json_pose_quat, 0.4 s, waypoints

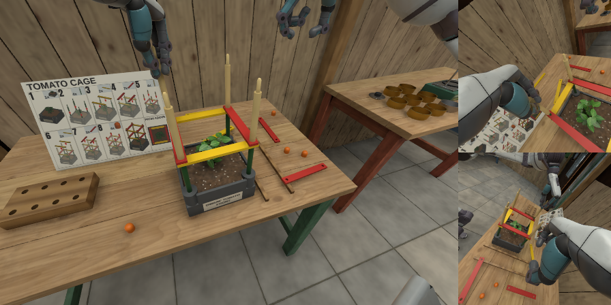R 602 -482 393, 0 0 -100, 34 94 0, 24, tips 24 28 133, 25 89 135, 9 55 92. L 698 -137 355, 1 -2 -100, -74 67 -2, 2, tips 20 -46 153, 34 -65 154, 9 -73 154. Base. Head -32 43. Camera 249 -44 493, 62 -39 -68, -53 -85 0
{"right": {"position": [0.602, -0.482, 0.393], "rotation": [0.001, -0.172, -0.985, -0.001], "gripper": 0.024, "thumb": [0.024, 0.028, 0.133], "index": [0.025, 0.089, 0.135], "middle": [0.009, 0.055, 0.092]}, "left": {"position": [0.698, -0.137, 0.355], "rotation": [0.001, 0.407, -0.913, 0.010], "gripper": 0.002, "thumb": [0.020, -0.046, 0.153], "index": [0.034, -0.065, 0.154], "middle": [0.009, -0.073, 0.154]}, "base": [0.000, 0.000, 0.000], "head": [-0.563, 0.754]}

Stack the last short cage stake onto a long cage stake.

{"right": {"position": [0.602, -0.483, 0.393], "gripper": 0.023, "thumb": [0.024, 0.027, 0.133]}, "left": {"position": [0.698, -0.137, 0.349], "gripper": 0.000, "thumb": [0.021, -0.053, 0.151], "index": [0.033, -0.063, 0.153], "middle": [0.009, -0.068, 0.152]}, "head": [-0.561, 0.753]}
